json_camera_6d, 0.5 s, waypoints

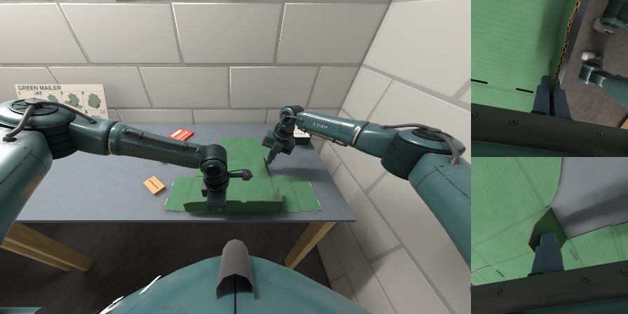R 139 14 651, -22 73 65, 94 34 -6, 0. L -48 160 514, 1 73 68, 0 68 -73, 3. Base. Head 0 42. Camera 508, 0 -74 -67
{"right": {"position": [0.139, 0.014, 0.651], "rotation": [0.264, -0.600, 0.755, 0.940, 0.337, -0.061], "gripper": 0.000}, "left": {"position": [-0.048, 0.160, 0.514], "rotation": [1.000, -0.011, -0.008, 0.002, 0.683, -0.730], "gripper": 0.003}, "base": [0.000, 0.000, 0.000], "head": [-0.001, 0.735]}

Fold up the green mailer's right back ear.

{"right": {"position": [0.107, 0.042, 0.677], "rotation": [0.264, -0.649, 0.713, 0.964, 0.176, -0.198], "gripper": 0.000}, "left": {"position": [-0.048, 0.163, 0.515], "rotation": [1.000, 0.009, 0.002, -0.005, 0.677, -0.736], "gripper": 0.000}, "base": [0.000, 0.000, 0.000], "head": [-0.001, 0.734]}
